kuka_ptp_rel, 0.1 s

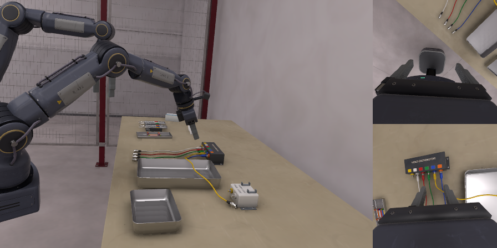R joints -5 54 -9 51 -19 50 42, 733 -241 122, 43 -6 -90, -55 -81 -21, 45. L joints -36 34 3 73 -17 87 42, 445 -16 269, 0 0 -100, 0 -100 0, 110. Torso joints 509. Camera -131 -1063 434, 68 69 -23, 72 -69 8

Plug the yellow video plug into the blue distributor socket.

R: PTP_REL {A1 -0.12, A2 -0.14, A3 -0.01, A4 0.04, A5 -0.02, A6 0.14, A7 0.07}
